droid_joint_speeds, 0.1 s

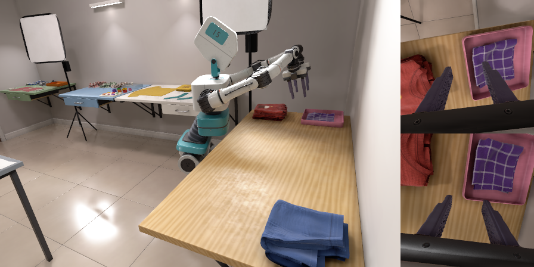R joints 111 -1 -85 54 -84 93 -18, 568 46 961, 24 10 -97, 94 -27 21, 58. L joints 105 27 -76 57 -91 103 105, 615 214 961, 18 -9 -98, 94 -27 20, 58. Torso joints 188. Base. Camera 305 -1523 1369, -22 90 -38, 98 20 -8

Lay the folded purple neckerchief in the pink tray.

[0.09, 0.00, 0.13, -0.04, 0.21, 0.24, 0.05, 0.53, 0.29, -0.08, -0.31, -0.10, 0.36, 0.23, 0.05, 0.53, 0.004, 0.000, 0.000, 0.00]
